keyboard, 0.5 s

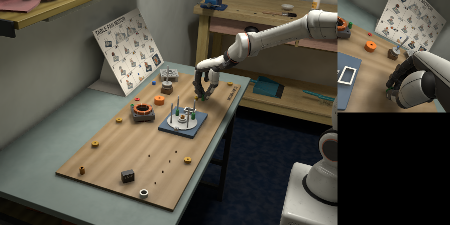R 178 712 1385, -4 100 4, -74 -5 68, 2, tips 21 57 176, 34 81 178, 9 79 178, -14 58 81, -31 59 74. Base. Camera 766, 2 50 86, 100 -4 0

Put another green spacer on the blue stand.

> a31 r51 s46 q12 x2 thumb 0 -2 0 ring 0 3 -2 little 0 1 0
